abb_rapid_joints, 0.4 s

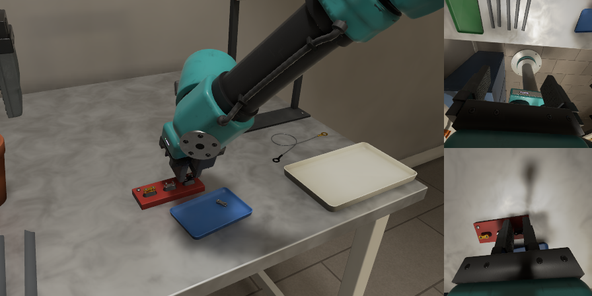R joints -17 59 88 -57 26 57, 775 -18 39, 37 5 -93, 12 -99 0, 20. L joints -12 20 105 -22 61 24, 561 255 291, 0 0 -100, 0 -100 0, 94. Camera 226 173 423, 78 -37 -51, -40 -92 4
T_ROB_R: MoveAbsJ [-17.3,59.5,88.5,-57.1,26.1,57.3], vmax, fine, tool0;
T_ROB_R: g_MoveTo 19.8;
T_ROB_L: MoveAbsJ [-12.2,19.8,105.2,-22.4,61.3,24.2], vmax, fine, tool0;
T_ROB_L: g_MoveTo 94.0;

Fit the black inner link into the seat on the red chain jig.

T_ROB_R: MoveAbsJ [-17.2,59.5,88.5,-57.4,26.1,57.6], vmax, fine, tool0;
T_ROB_R: g_MoveTo 34.8;
